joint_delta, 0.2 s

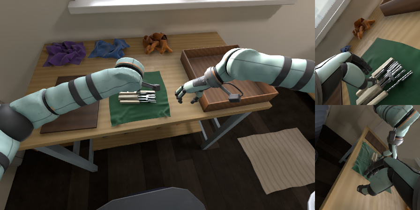R joints 66 82 -59 119 118 -53 -17, 462 -194 71, 1 3 -100, 26 96 3, 30, tips 12 18 105, 17 60 105, 4 61 105. L joints 78 26 -61 94 65 -102 102, 567 -28 40, -1 -1 -100, -99 13 0, 20, tips 13 -23 104, 17 -55 105, 4 -55 105. Torso joints 152. Base. Camera 202 -17 488, 52 -14 -84, -18 -98 5

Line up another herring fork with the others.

R500500500500500500500501t500500500i500500500m500500500 L513472498460488516484499t500500500i500500500m500500500 B500500500
